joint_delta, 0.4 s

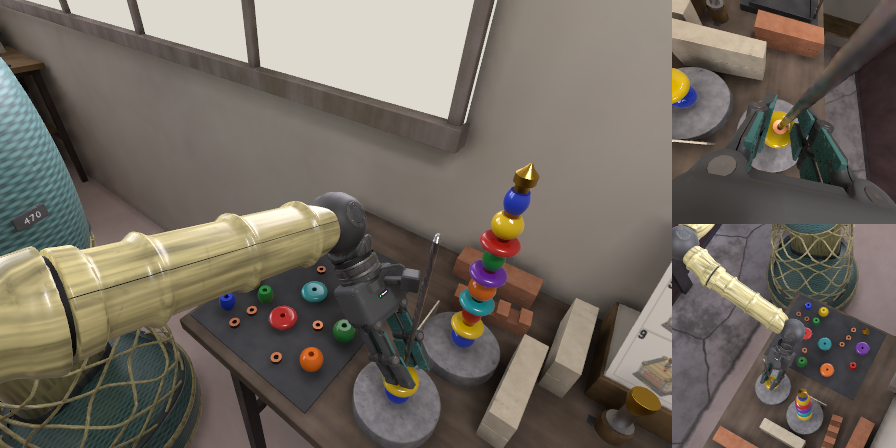R joints 106 19 67 91 63 80 -76, 906 -12 118, 59 -29 -75, -44 -90 0, 30. Torso joints 557. Camera 895 -329 605, -24 75 -61, 94 33 3

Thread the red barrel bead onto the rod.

R507455519523516545548512
